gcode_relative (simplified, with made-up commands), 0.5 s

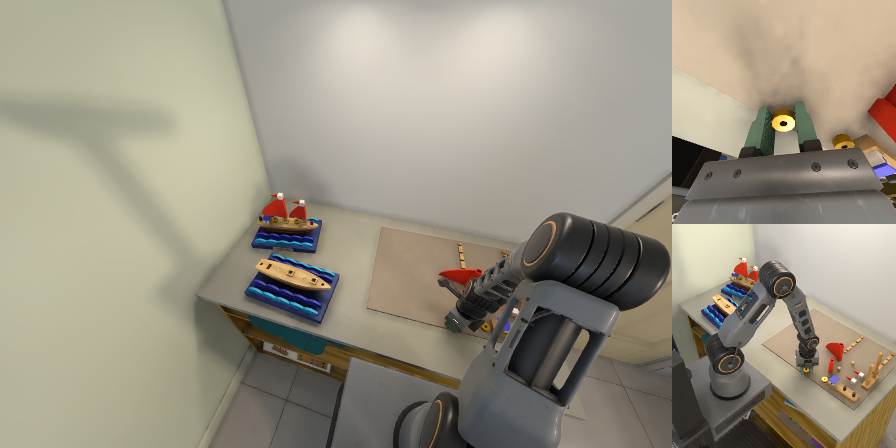R 386 -101 824, 0 0 -100, 76 -65 0, 27. Base. Camera 18 189 1556, 67 19 -71, 27 -96 0

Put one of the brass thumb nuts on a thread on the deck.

G91 G1 X-0.1 Y4.1 Z23.9 A0.0 B0.0 C0.7 S1.4
